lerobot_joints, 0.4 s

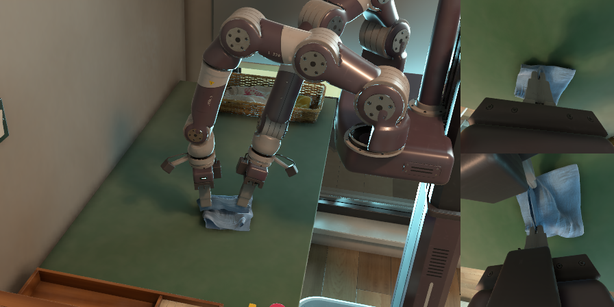R joints -49 31 67 60 125 -7 -90, 361 124 847, 27 16 -95, 23 -97 -10, 3. L joints -4 64 4 96 9 19 -165, 455 147 845, -6 -5 -100, 33 -94 2, 3. Torso joints 799. Base. Camera 126 1312 1744, 19 -83 -53, -97 -24 2
{"right_j1.pos": -49.1, "right_j2.pos": 31.5, "right_j3.pos": 66.8, "right_j4.pos": 60.4, "right_j5.pos": 125.3, "right_j6.pos": -6.7, "right_j7.pos": -89.6, "right_grip.pos": 3, "left_j1.pos": -4.5, "left_j2.pos": 63.5, "left_j3.pos": 4.5, "left_j4.pos": 96.4, "left_j5.pos": 9.1, "left_j6.pos": 19.2, "left_j7.pos": -165.1, "left_grip.pos": 3, "t1.pos": 798.8, "forward.pos": 0.0, "left.pos": 0.0, "turn_left.pos": 0.0}

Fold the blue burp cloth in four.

{"right_j1.pos": -49.0, "right_j2.pos": 31.7, "right_j3.pos": 66.7, "right_j4.pos": 60.4, "right_j5.pos": 125.9, "right_j6.pos": -6.7, "right_j7.pos": -90.4, "right_grip.pos": 0, "left_j1.pos": -4.4, "left_j2.pos": 63.7, "left_j3.pos": 4.4, "left_j4.pos": 96.2, "left_j5.pos": 9.0, "left_j6.pos": 19.4, "left_j7.pos": -165.1, "left_grip.pos": 0, "t1.pos": 798.2, "forward.pos": 0.0, "left.pos": 0.0, "turn_left.pos": 0.0}
